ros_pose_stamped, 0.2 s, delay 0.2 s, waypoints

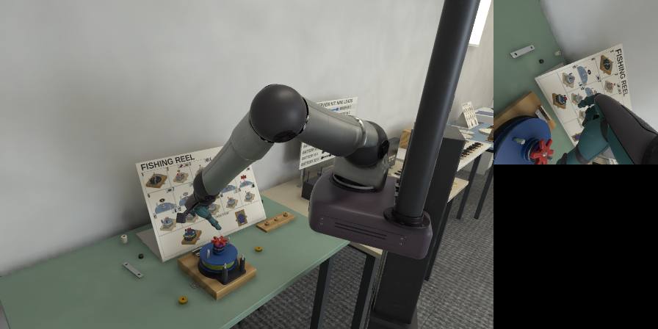R 488 52 185, -17 -47 -86, 95 -30 -2, 72, tips 15 -12 123, 15 105 123, 7 44 74, -10 40 66, -22 39 60. Base. Camera 17 857 732, 36 -86 -35, -91 -41 6
pose: {position: {x: 0.4877, y: 0.0524, z: 0.1852}, orientation: {x: 0.777, y: 0.573, z: -0.216, w: 0.146}}
gripper: {position: 0.0719}
thumb: {thumb_x: 0.0154, thumb_y: -0.0125, thumb_z: 0.1226}
index: {index_x: 0.0151, index_y: 0.1054, index_z: 0.1234}
middle: {middle_x: 0.0066, middle_y: 0.0436, middle_z: 0.0739}
ring: {ring_x: -0.0098, ring_y: 0.0401, ring_z: 0.0661}
little: {little_x: -0.0215, little_y: 0.0394, little_z: 0.0596}
base: {forward: 0.0000, left: 0.0000, turn_left: 0.000}

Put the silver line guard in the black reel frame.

pose: {position: {x: 0.5983, y: 0.1081, z: 0.1633}, orientation: {x: 0.545, y: 0.801, z: -0.174, w: 0.177}}
thumb: {thumb_x: 0.0156, thumb_y: -0.0121, thumb_z: 0.1230}
index: {index_x: 0.0153, index_y: 0.1051, index_z: 0.1237}
middle: {middle_x: 0.0066, middle_y: 0.0436, middle_z: 0.0741}
ring: {ring_x: -0.0098, ring_y: 0.0400, ring_z: 0.0661}
little: {little_x: -0.0211, little_y: 0.0394, little_z: 0.0589}
base: {forward: -0.0003, left: 0.0003, turn_left: 0.000}
